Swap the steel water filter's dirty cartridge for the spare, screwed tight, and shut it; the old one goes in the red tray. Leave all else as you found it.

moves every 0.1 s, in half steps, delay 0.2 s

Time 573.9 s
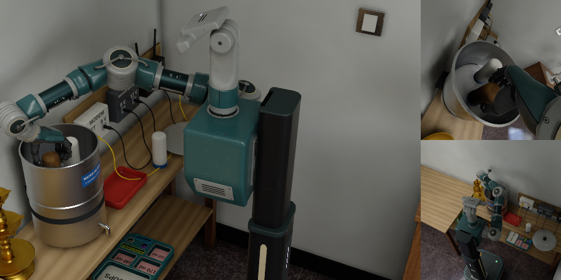C534 R391761609500600500560499580054t515512625i521581625m504581626r487581622l473584609e443701632

R503498500500496500500t500505500i500495500m500495500r500495500l500496500
R503498500500494500500
R503498500500494500500t500505500i500495500m500495500r500495500l500496500
R503500497500492500500t500504500i500495500m500495500r500495500l500496500
R503500497500484500500t500506499i500498500m500498499r500495500l500494500e500508508
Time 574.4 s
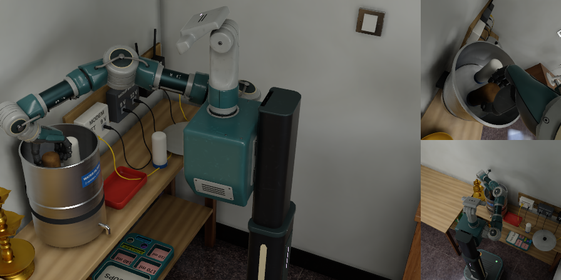C534 R391761609501600500557500582046t515516625i521577625m504577626r487577622l472580609e443701632

R503498497500470500500t501519496i499492498m500495498e500512520
R501496499500440500500t501531491i499485497m500491497e502518542
R501492499499412501500t501534489i499483496m500490497e509508561
R503490497500396503500t501534489i500481496m500487497r500499500l500499500e519482565
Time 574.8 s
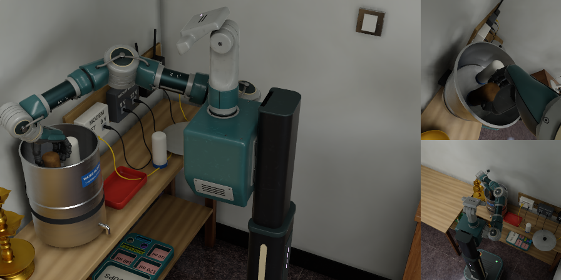C534 R391761609501600500543499590042t517518624i521575625m504576625r487572622l472574609e443702637

R503490497500392503500i500480496r500497500l500497500e527464566
R504492499499392501500t500531491i500481496e533464571
R503492500499392501500t500527493i499485497m501489497e537486584
R503492500499392501500t499521495i499488498m501492498e541500591
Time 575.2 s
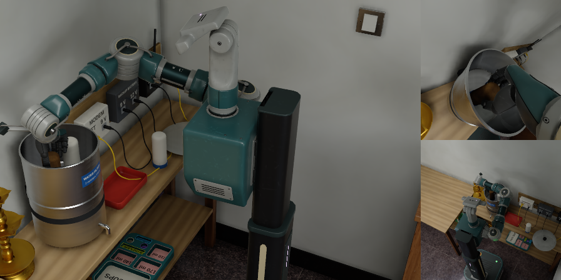C534 R391761608500600501470499595041t517519624i522574625m503576626r487570622l472572609e448698651

R503492500499392501500t498516496i499491498m501494498
R504492501499392501500t497512498i499493499m501495499
R504492501499392501500t497510498i500494499
R504492501499396501500t497513498i500493499m500494499
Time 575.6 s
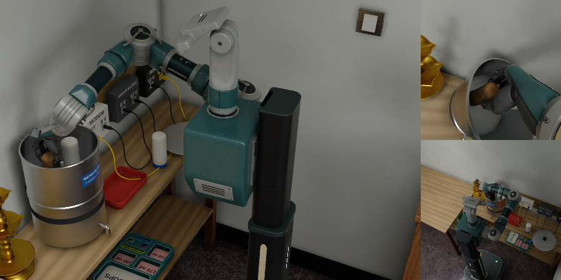C534 R391761608500600501412500547042t516518624i521574625m504576626r487569622l472571609e457699669

R503492503499400501500t498518496i499491498m500493498
R503492503499406501500t498520496i499489498m500492498
R501494504499414501500
R499492504497428500500
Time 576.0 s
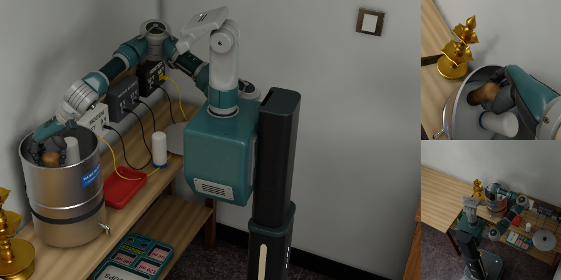C534 R392761608500600501403500475042t516518624i521575626m504576626r487569622l472571609e466704682

R497492503497458500500t497518496
R497492503499484501500
R499492501499498501500
Rt497516497i499489498
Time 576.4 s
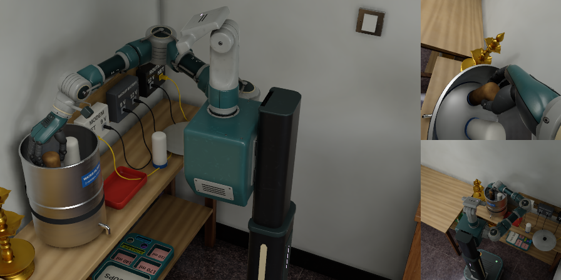C534 R392761608500600500422500437042t516519624i522575626m504576626r487569622l472571609e467709684

R496494501t498511498i499493499m500495499
R496496501500506500500t500503500i500498500m500499500
R497500500500510500500t500499500i500501500m500501500r500501500l500501500
R497500500500514500500t500499500i500502500m500502500r500502500l500502500
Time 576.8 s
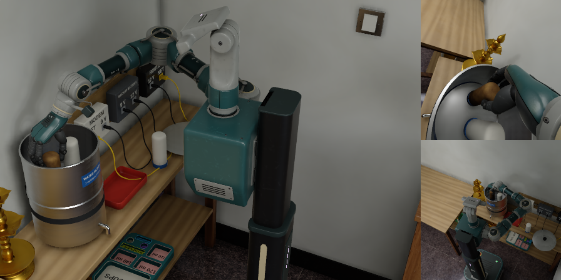C534 R392761608499600499422499437043t516518625i522575626m504577626r487569622l472571609e467709684

R497500500501524499500t500499500i500502500m500502500r500503500l500503500
R499500499501550499500t499498500i500502500m500503500r500503500l500503500
R500500497501572499500t499494500i500505500m500505500r500508500l500508500e488476481
R500498494500586500500t499495499i499504499m500503499r500510500l500510500
